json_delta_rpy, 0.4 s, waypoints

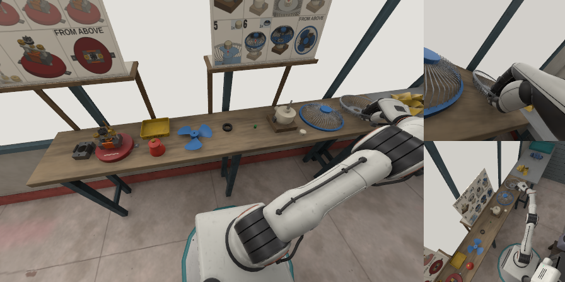R 490 -770 823, 48 -26 -84, 74 -40 54, 0, tips 22 59 176, 30 77 178, 6 76 177, -18 82 172, -39 75 154. Base. Camera 16 140 1369, 62 -10 -77, -16 -99 0

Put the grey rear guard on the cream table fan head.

{"arm": {"position": {"x": -5.0, "y": 44.4, "z": 50.1}, "rotation": {"roll": -0.6, "pitch": -0.9, "yaw": 4.2}, "thumb": {"thumb_x": 1.9, "thumb_y": 21.8, "thumb_z": -8.3}, "index": {"index_x": -1.2, "index_y": -14.5, "index_z": -5.7}, "middle": {"middle_x": -0.4, "middle_y": -5.1, "middle_z": -2.7}, "ring": {"ring_x": 0.1, "ring_y": -0.9, "ring_z": -0.4}, "little": {"little_x": 0.1, "little_y": -0.2, "little_z": -0.1}}}
